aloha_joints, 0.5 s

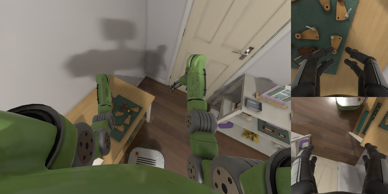R joints -2 5 76 29 126 140 38, 569 -178 276, 0 0 -100, 0 100 0, 126, tips 18 -74 147, 18 74 147, -18 74 147, -18 -74 147. L joints 23 13 21 64 124 130 11, 482 412 104, -13 12 -98, 13 99 10, 27, tips 19 21 146, 18 -22 147, -18 -21 146, -18 21 146. Torso joints 836. Base. Camera 103 13 869, 52 9 -85, 17 -99 0
[0.404, 0.231, 0.373, 1.123, 2.162, 2.262, 0.198, 0.22, 0.019, 0.021, 0.146, 0.018, -0.022, 0.147, -0.018, -0.021, 0.146, -0.018, 0.021, 0.146, -0.039, 0.084, 1.321, 0.501, 2.194, 2.450, 0.663, 1.00, 0.018, -0.074, 0.147, 0.018, 0.074, 0.147, -0.018, 0.074, 0.147, -0.018, -0.074, 0.147, 0.836, 0.000, 0.000, 0.000]

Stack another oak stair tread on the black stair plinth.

[0.344, 0.343, 0.276, 1.034, 2.252, 2.129, 0.321, 0.21, 0.019, 0.022, 0.146, 0.018, -0.022, 0.147, -0.018, -0.021, 0.146, -0.018, 0.021, 0.146, -0.039, 0.082, 1.324, 0.501, 2.193, 2.452, 0.662, 1.00, 0.018, -0.074, 0.147, 0.018, 0.074, 0.147, -0.018, 0.074, 0.147, -0.018, -0.074, 0.147, 0.836, 0.000, 0.000, 0.000]
